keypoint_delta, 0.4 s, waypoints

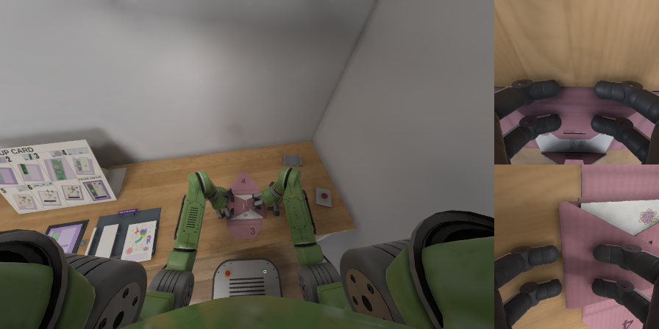R 73 740 285, -30 95 -1, -95 -30 -4, 29, tips 18 -22 131, 18 22 131, -18 22 130, -18 -22 131. L -81 744 281, 35 94 1, -4 0 100, 28, tips 19 22 130, 18 -22 131, -18 -22 131, -18 22 130. Base. Head -2 55. Camera 749, 0 82 57, 100 0 0

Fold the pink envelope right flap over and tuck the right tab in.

R489503500507501499506504499t500501500i500499500m500500500r500501500 L500504499501501507502501494t500500501i500494505m500500500r500500500 B500500500 E500499
